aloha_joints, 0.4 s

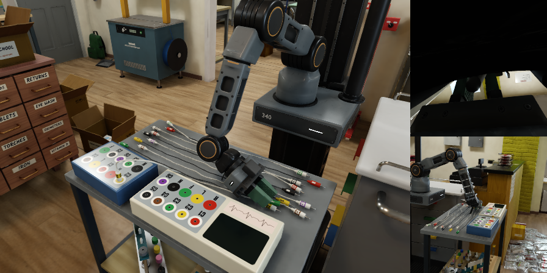R joints 7 58 100 73 68 24, 498 110 873, 0 89 -45, -100 1 1, 21. Torso joints 559. Base. Camera 1004 283 1372, -69 -50 -53, -59 81 1
[0.131, 1.020, 1.742, 1.272, 1.188, 0.418, 0.23, 0.559, 0.000, 0.000, 0.000]

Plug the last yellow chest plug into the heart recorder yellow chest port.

[0.120, 1.037, 1.738, 1.281, 1.164, 0.403, 0.23, 0.557, 0.000, 0.000, -0.001]
